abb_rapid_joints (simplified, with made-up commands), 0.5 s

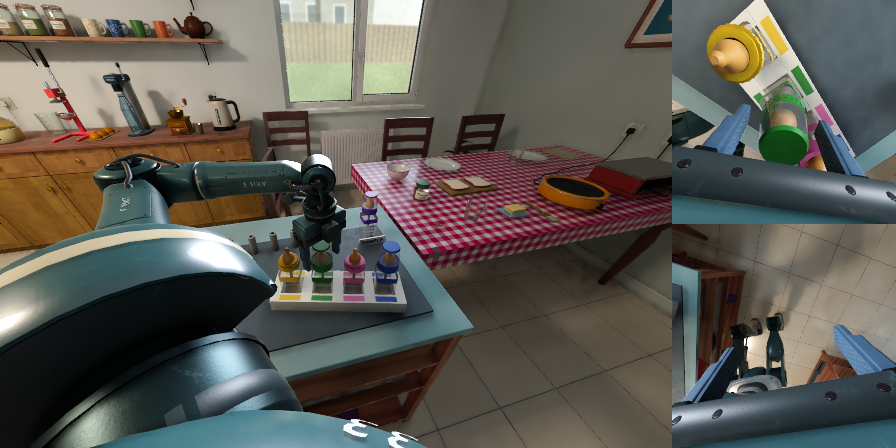R joints -17 142 42 87 -41 103 -150, 393 -276 476, 0 0 -100, 0 -100 0, 110. L joints 70 86 -71 125 -92 90 -55, 338 369 151, 0 0 -100, 100 -4 0, 76. Torso joints 390. Base. Head 46 36. Camera 90 63 533, 56 58 -59, 72 -69 0
T_ROB_R: MoveAbsJ [-16.9,141.6,42.4,86.8,-40.7,103.2,-149.6], v10, fine, tool0;
T_ROB_R: g_MoveTo 110.0;
T_ROB_L: MoveAbsJ [70.5,86.4,-71.0,124.5,-91.5,90.4,-54.5], v10, fine, tool0;
T_ROB_L: g_MoveTo 76.1;
Set_torso [389.7];
Set_base [0.0,0.0,0.0];
Set_head [46.1,36.1];

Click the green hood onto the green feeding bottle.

T_ROB_R: MoveAbsJ [-16.8,141.5,42.4,86.9,-40.7,103.2,-149.6], v10, fine, tool0;
T_ROB_L: MoveAbsJ [66.6,86.0,-73.5,124.1,-95.5,85.3,-54.3], v80, fine, tool0;
Set_base [0.1,-0.1,0.0];
